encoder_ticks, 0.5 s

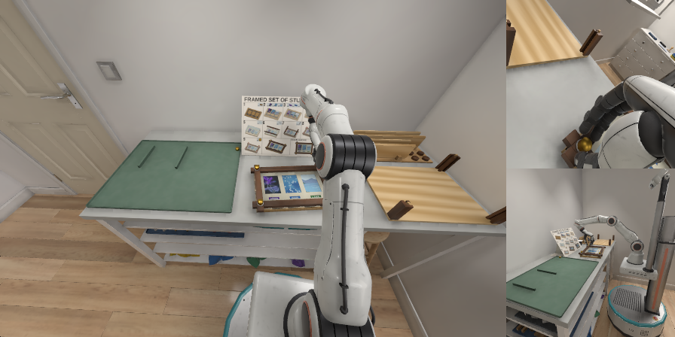R joints -3 42 58 -78 146 89, 637 -63 69, -1 -1 -100, -84 -55 1, 26, tips 21 43 177, 34 90 178, 10 90 178, -14 58 90, -30 55 84. Torso joints 340. Base. Camera 23 168 609, 70 10 -71, 15 -99 0
2019,2528,2710,1158,3707,3060,26,21,43,177,34,90,178,10,90,178,-14,58,90,-30,55,84,340,0,0,2048

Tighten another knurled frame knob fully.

1962,2321,3030,1286,3178,2996,26,21,42,176,34,91,178,10,90,178,-14,57,94,-30,56,83,340,0,0,2048
